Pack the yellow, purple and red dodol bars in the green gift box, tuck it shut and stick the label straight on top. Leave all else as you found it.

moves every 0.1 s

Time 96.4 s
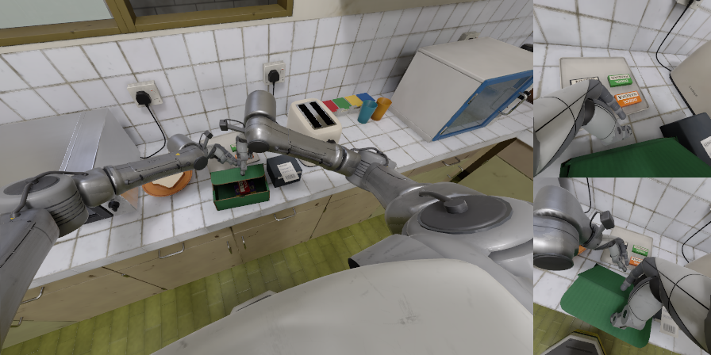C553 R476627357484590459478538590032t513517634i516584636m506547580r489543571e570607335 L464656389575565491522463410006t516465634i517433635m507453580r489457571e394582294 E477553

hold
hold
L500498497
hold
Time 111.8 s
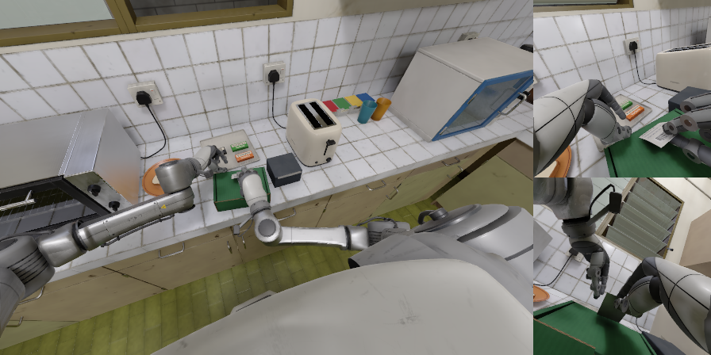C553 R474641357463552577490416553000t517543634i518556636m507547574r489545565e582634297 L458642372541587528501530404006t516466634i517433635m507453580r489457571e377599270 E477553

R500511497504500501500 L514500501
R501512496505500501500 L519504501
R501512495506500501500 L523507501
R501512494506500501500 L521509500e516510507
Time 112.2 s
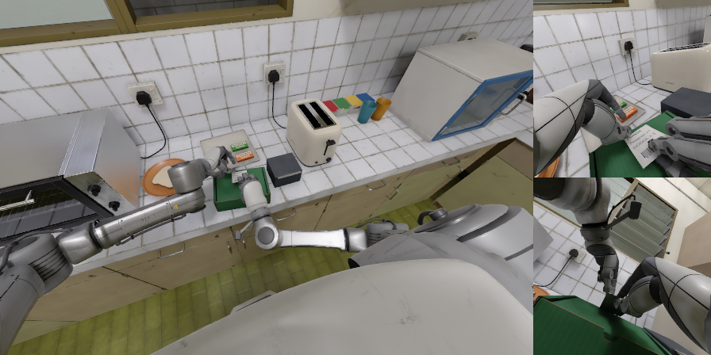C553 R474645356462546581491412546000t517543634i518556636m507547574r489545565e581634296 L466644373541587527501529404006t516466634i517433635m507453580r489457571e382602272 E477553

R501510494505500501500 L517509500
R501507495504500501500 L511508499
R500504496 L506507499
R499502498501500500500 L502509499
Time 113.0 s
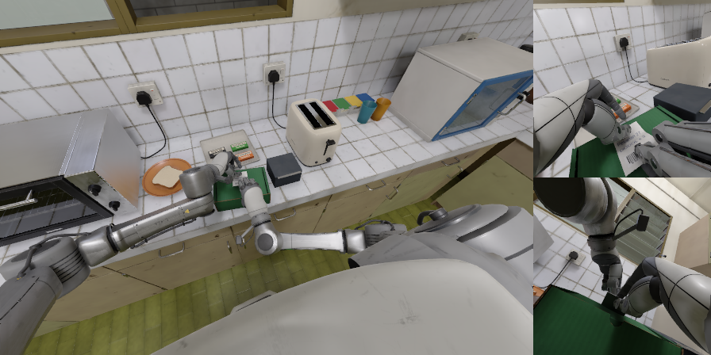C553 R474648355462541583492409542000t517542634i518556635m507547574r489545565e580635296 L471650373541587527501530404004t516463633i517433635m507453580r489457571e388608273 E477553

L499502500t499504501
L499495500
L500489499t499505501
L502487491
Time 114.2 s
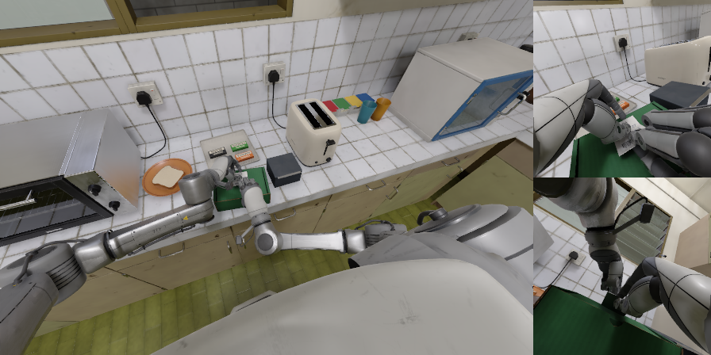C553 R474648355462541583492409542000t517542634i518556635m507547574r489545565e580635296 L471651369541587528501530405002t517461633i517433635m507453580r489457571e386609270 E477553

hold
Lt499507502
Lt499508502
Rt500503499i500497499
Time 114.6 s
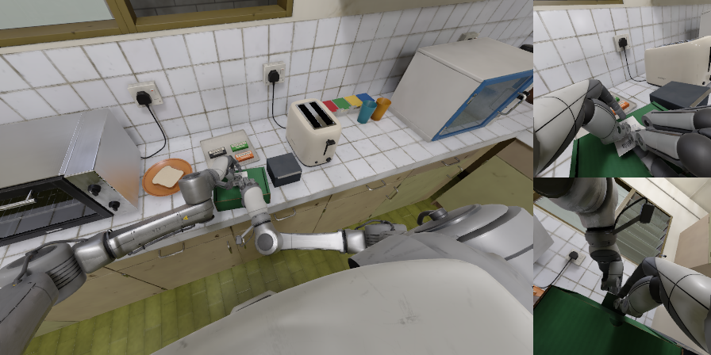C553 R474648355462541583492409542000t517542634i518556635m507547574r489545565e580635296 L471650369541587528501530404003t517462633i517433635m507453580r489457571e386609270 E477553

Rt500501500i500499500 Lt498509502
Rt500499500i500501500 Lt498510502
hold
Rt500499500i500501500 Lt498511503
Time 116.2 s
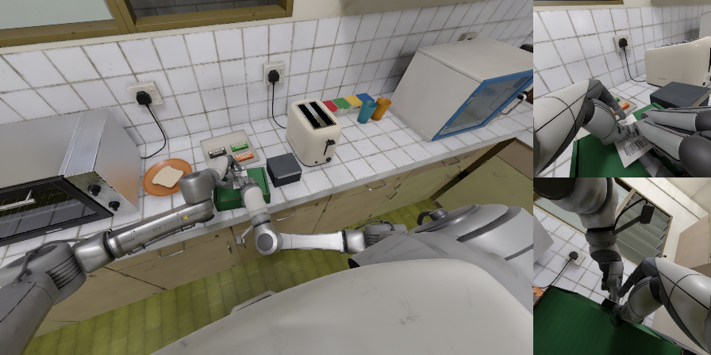C553 R474648354462541583492409542008t515532634i517565636m507547580r489544571e580635295 L471650369541587528501530405005t516464634i517433635m507453580r489457571e386609270 E477553

Lt497517503
Rt500502501 Lt499504501i500502499
Lt499499500i500503499m500500497r500500497
Lt500499499
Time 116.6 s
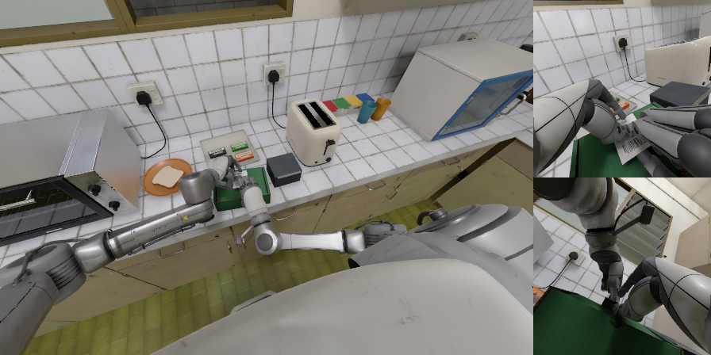C553 R474648354462541583492409542006t516534635i517565636m507547580r489544571e580635296 L471650369541587528501530405003t517462633i517433635m507453578r489457569e386609270 E477553

R500499499t500501500 Lm500500496r500500497
R500499497 Lm500500497r500499497
R501499494 Lm500500497
R502498491t500501499
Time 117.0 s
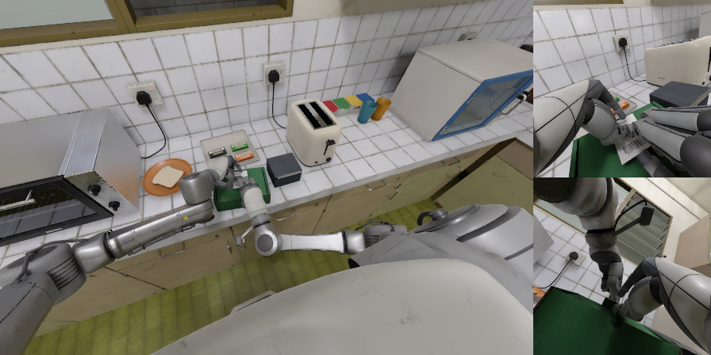C553 R474648353462541583492409542007t515533635i517565636m507547580r489544571e580635295 L471651368541587527501529404004t517463633i517433635m507452575r489456566e387609270 E477553

R502497488
R502497485
R503497481t501505498e504500496
R504496477e505501494 Lt500497500i500501500
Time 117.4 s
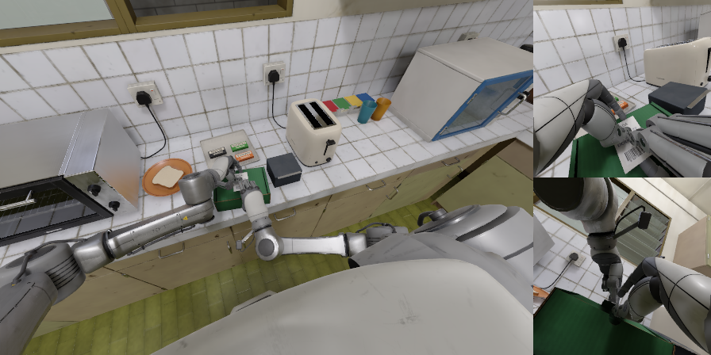C553 R475648350462541583492409541010t515530635i517565636m507547580r489544571e581635294 L472650367542587527501529404009t515469634i517436634m507453574r489456566e386609270 E477553

R505496473499499500500t501507498e507502488
R506496467497499500500t501506497i499501500e509504482
R507495462496499500500t501507497
R508496465496500499500t501502499i500501500 Lt501491499
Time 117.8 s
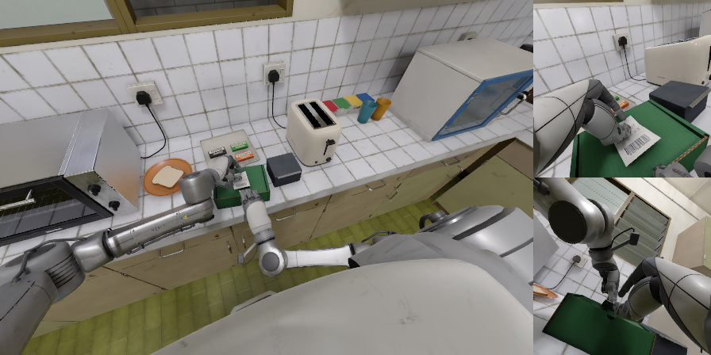C553 R477646338462544581492411544004t516537633i517566636m507547580r489544571e584636288 L471650368541587527502528404002t516463633i517436634m507453574r489456566e386608271 E477553

R505498478t500499501 Lt500499500
R503499487498500500500t500498501 L500503502
R501500494t500499501 Lt499505502i499497501m500500503r500501506
Lt499506502
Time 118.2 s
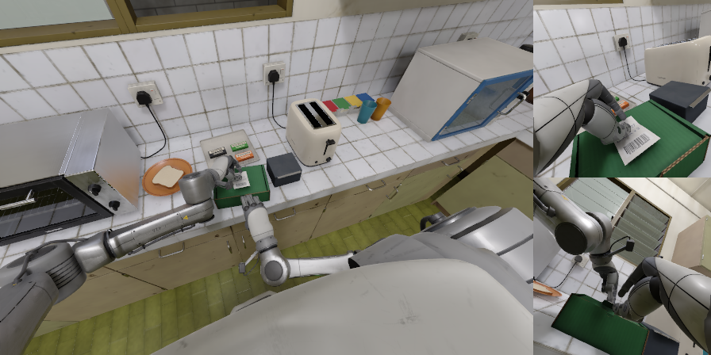C553 R478646333462546580491412546006t516535634i517566636m507547580r489544571e586637284 L471650369541587527501529404002t517462633i517434635m507453575r489457569e386609271 E477553

hold
Lt499507502m500500502r500500501
Lt499508502m499500502
Lm499500502
Lt498509502m500500502
R500500500 Lm500500502
Lt498510502
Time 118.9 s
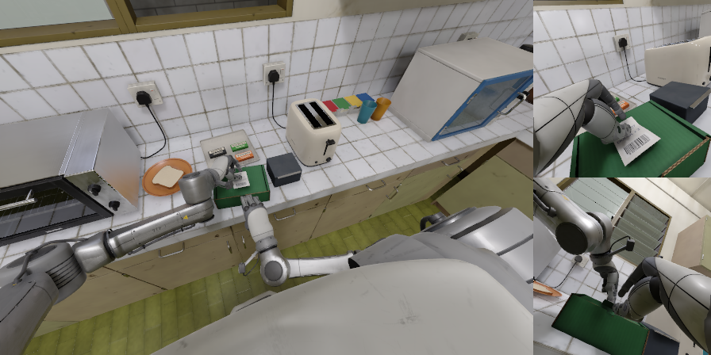C553 R478647333462546580492412546006t516535634i517566636m507547580r489544571e586637284 L471650369541587528501530404003t516463634i517433635m507453580r489457572e386609271 E477553

hold
Lt498511502
hold
R500502500 L501501500t498512502
R500506501 L502496501
R500514502 L502493503t498512502
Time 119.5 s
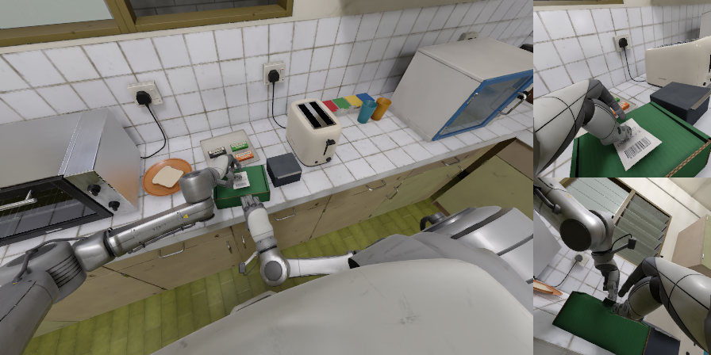C553 R478648334462546580492412546006t516535634i517566636m507547580r489544571e586637283 L471649369541587527502529404009t515468635i517433635m507453580r489457572e387608271 E477553

R499522503 L501494504
R499526505 L499497507t499503501
R499525508 L497498510t501494499
R498519511 L496499512t502491499
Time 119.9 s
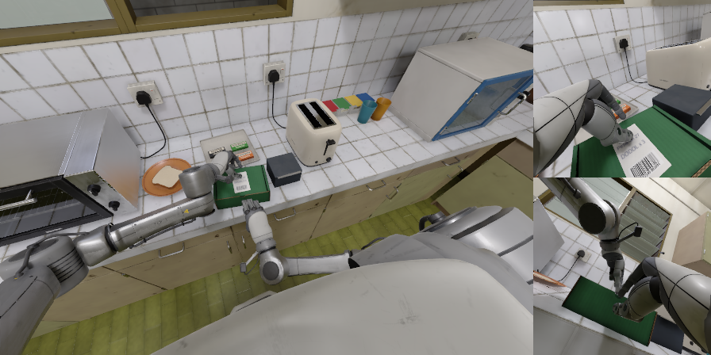C553 R478659337462545581492412546006t516535634i517566636m507547580r489544571e584638284 L471648373541587527501529404012t515471635i517433635m507453580r489457572e387607273 E477553

R497510513 L497499510
R497504512 L498501506t501496499e503497504
R499502508 L499505501e503501501
R499501503 L500507497e503504498
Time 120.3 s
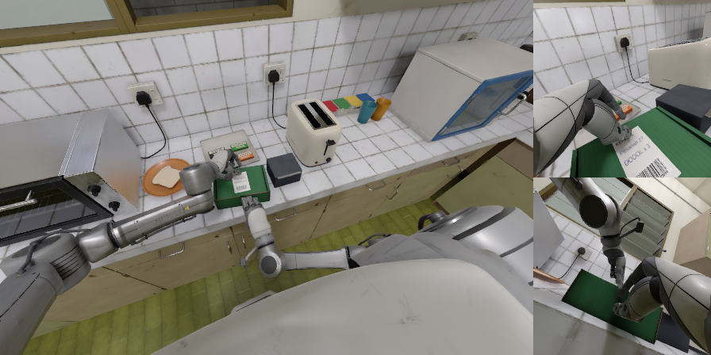C553 R477661341462546580492412546006t516535634i517566635m507547580r489544571e582637286 L470650375541587527501529404005t516464634i517433635m507453580r489457572e388606274 E477553

R500500501 L501504495e501505497
L502502492e500504496
Ri499501500 L503502488t499504501e499505494
Ri499502500 L503502485t499506502e498505492
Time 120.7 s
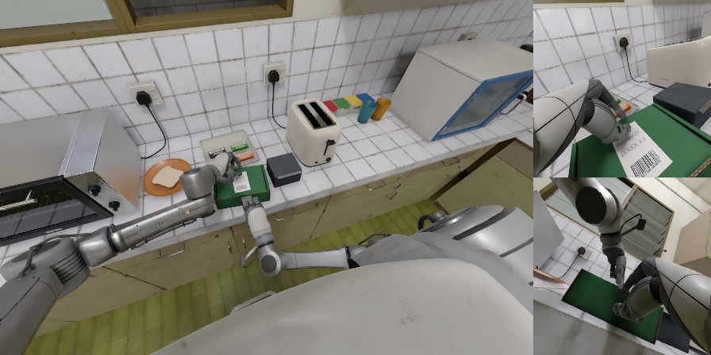C553 R477661341462546580492412546005t516535634i517565635m507547580r489544571e582638287 L471651372541587528501530405002t517461633i517433635m507453580r489457572e388608272 E477553

L504502482e497506491
L504502481t499508502e497506491
Ri499503501 L504502481t498509502e498507491
L505502481t498510502e498507490
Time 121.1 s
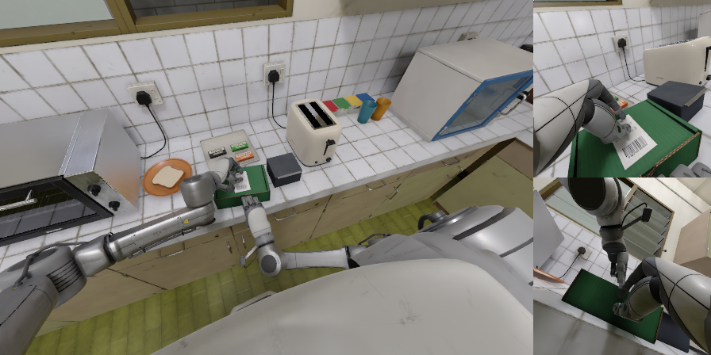C553 R477661342462546580492412546005t516535634i517565635m507547580r489544571e582637287 L472651365541587528502530405002t517462634i517433635m507453580r489457572e386610269 E477553

L505502481t498510502e498507490
L504502482t498511502e498506491
Ri499504501 L504502482t498511502e498505491
L503503485e499505492
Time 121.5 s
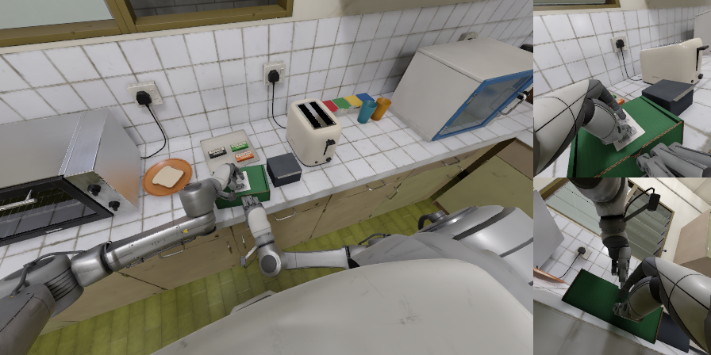C553 R477661342462546580491412546005t516535634i517565635m507547580r489544571e582638287 L474651359541587528501530405004t516464634i517433635m507453580r489457572e385612265 E477553

L502503489t498511502e500504495
L501503493e500503497
Ri499504501 Lt498512502e501502498
hold
Ri499505501
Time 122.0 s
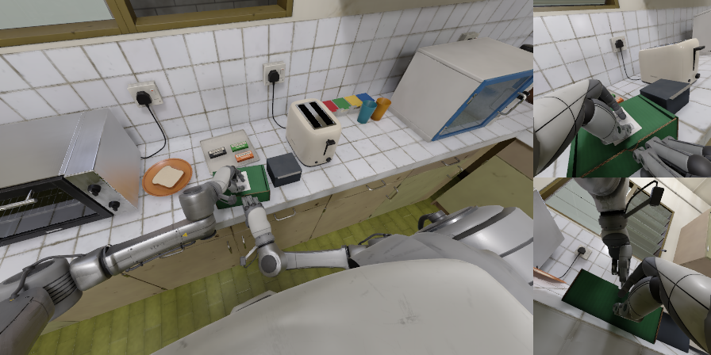C553 R477661342462546580492412546006t516535634i517566636m507547580r489544571e582638287 L474651357541587528501530405004t516464634i517433635m507453580r489457572e385613264 E477553

Lt498513502
R500499498t500497500i499508500 L500500498
R501499494t499494500i499513500 L500497498t498514502
R503497488t499491500i499517500 L499490498
R506494481t498490500i499517499e507499495 L495482497
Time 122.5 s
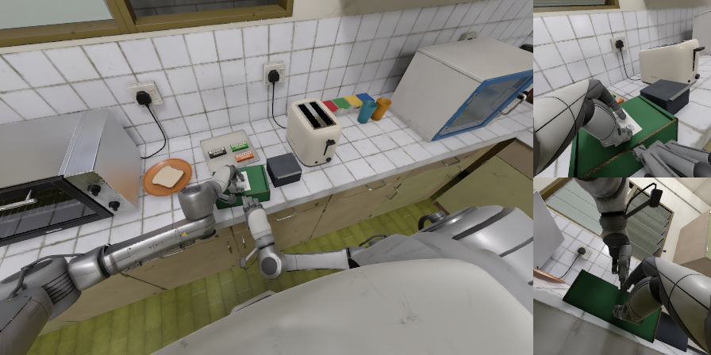C553 R478661339462546580492412546017t515529634i516578636m507547580r489544571e583638285 L474649356541587527501529404015t514474635i517433635m507453580r489457572e384612264 E477553

R511488479t498490500i500507500 L488475495t500502500i500496500
R519480481i501500500 L477473493t501498499i500493500e476477497
R526472484 L468472491t500500499i500490500e469473492
R531465488i500498500 L461472489t499504499i499489500e465470486
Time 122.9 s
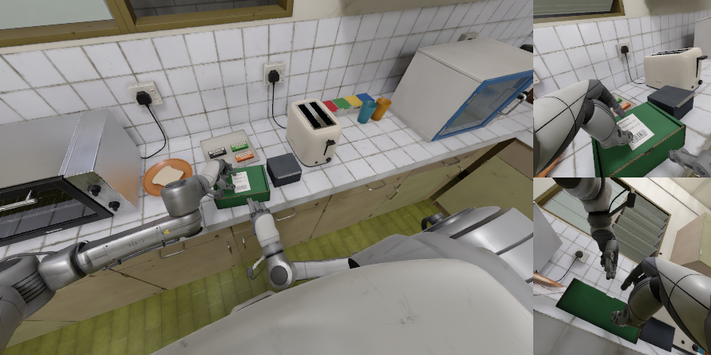C553 R483655332462546580491412547030t513520634i516584635m507547580r489544571e591635282 L468640355541587528502530405018t514475635i517428635m507453580r489457572e375604262 E477553

R532463491 L459473488500500500500t499506499i499490500e465469482
R531464493 L458473488e467467479
R526470494501500500500 L459474489e469466478
R519478496 L461475489e473467478
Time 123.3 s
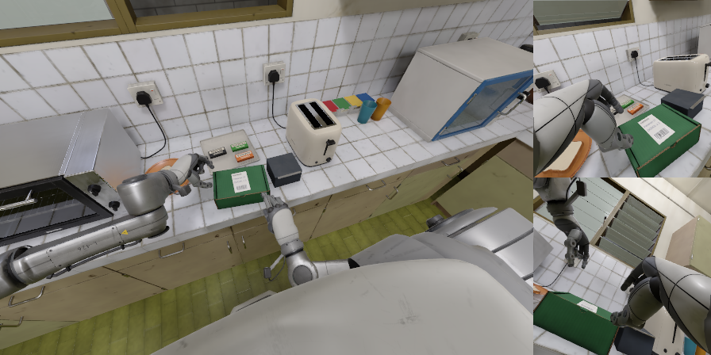C553 R497639329462546580491412547030t513519634i516583635m507547580r489544571e605627282 L449628350541587528502530405030t513481634i516417635m507453580r489457572e361591254 E477553

R511488497 L468480491e479472482
R504495498 L478486493
L488492496
L495496498
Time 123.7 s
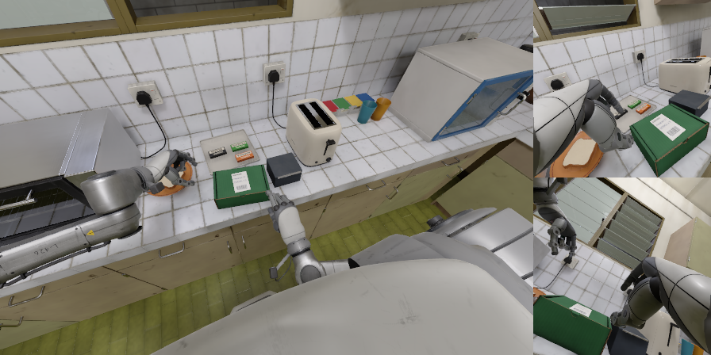C553 R500636328462546580491412546030t513519634i516583635m507547580r489544571e608625281 L439622347541587528502530405030t513481634i516417635m507453580r489457572e355582248 E477553

R501499500
L501499499
hold
hold
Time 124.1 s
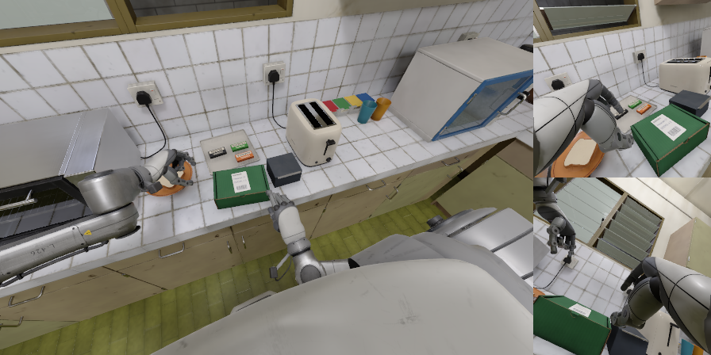C553 R500636328462546580491412546030t513519634i516583635m507547580r489544571e608625281 L438621347541587528502530405030t513481634i516417635m507453580r489457572e354582247 E477553

hold
hold
hold
hold
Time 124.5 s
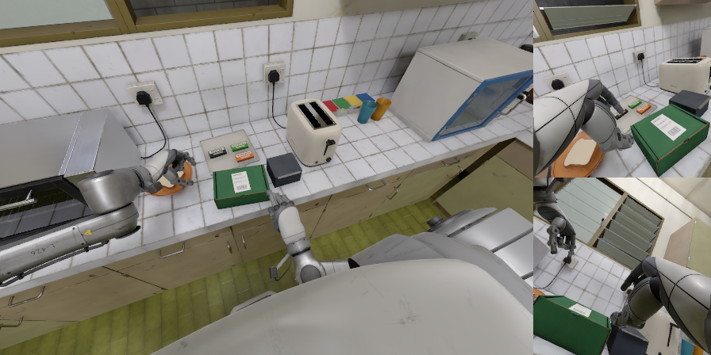C553 R500636328462546580491412546030t513519634i516583635m507547580r489544571e608625281 L438621347541587528502530405030t513481634i516417635m507453580r489457572e354582247 E477553

hold
hold
hold
hold
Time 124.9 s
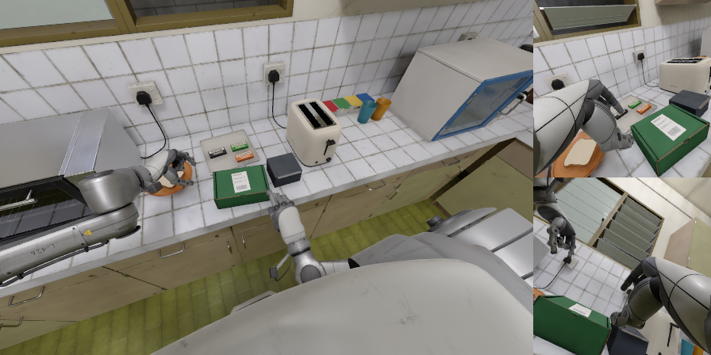C553 R500636328462546580491412546030t513519634i516583635m507547580r489544571e608625281 L438621347541587528502530405030t513481634i516417635m507453580r489457572e354582247 E477553

done
